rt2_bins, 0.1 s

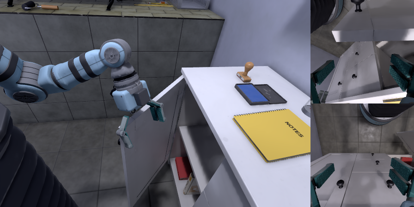R 454 -212 787, 0 0 -100, 0 100 0, 120. L 415 218 794, 29 -34 -89, 73 68 -2, 120. Camera 372 -77 1170, 16 73 -66, 99 -15 7

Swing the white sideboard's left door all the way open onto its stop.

0 128 128 128 128 128 128 0 121 127 121 133 133 129 0
